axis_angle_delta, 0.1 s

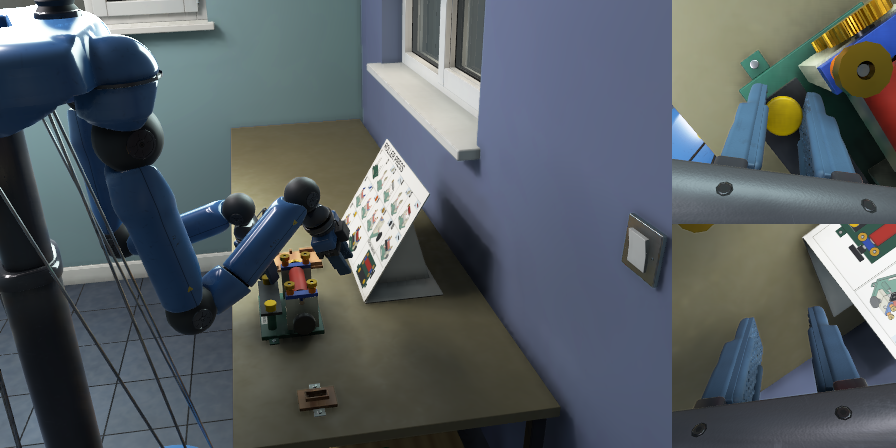R 520 -127 175, 47 10 -88, 52 77 36, 37. L 400 61 83, 31 15 -94, 44 -90 0, 27. Base. Camera -76 -1279 868, 41 81 -42, 89 -46 -3

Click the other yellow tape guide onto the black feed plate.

right position: 0.0 0.0 -0.1
left position: 0.0 0.0 0.1; rotation: -0.83 0.43 -0.35 0.1; gripper: 4.2
base: 0.0 0.0 0.0
